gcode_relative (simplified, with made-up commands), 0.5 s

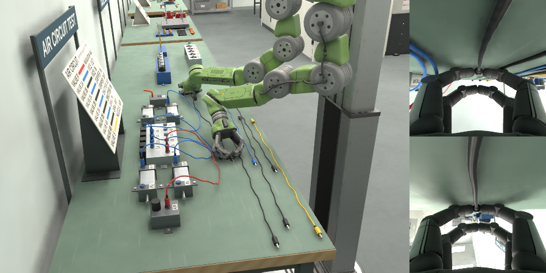R 421 -660 17, 11 -81 -57, 99 13 1, 8, tips 19 -13 130, 18 11 130, -18 6 129, -18 -5 129. L 351 97 17, -10 81 -58, -99 -12 0, 12, tips 19 15 130, 18 -13 131, -18 -6 133, -18 6 133. Base. Camera 613 1318 709, -12 -89 -44, -99 15 -4

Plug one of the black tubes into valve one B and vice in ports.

T1 G91 G1 X-0.7 Y0.6 Z8.1 A0.0 B0.0 C0.0 S0.0
T1 M100 (thumb) 0.1 9.3 -7.6
T1 M100 (index) 0.0 -12.8 -11.1
T1 M100 (middle) 0.0 -12.1 -11.7
T1 M100 (ring) 0.0 13.3 -11.6
T2 G91 G1 X0.8 Y-1.2 Z7.7 A0.0 B0.0 C0.0 S0.0
T2 M100 (thumb) -0.1 -21.4 -13.5
T2 M100 (index) 0.0 28.0 -21.7
T2 M100 (middle) 0.0 22.6 -23.8
T2 M100 (ring) 0.0 -23.0 -23.7
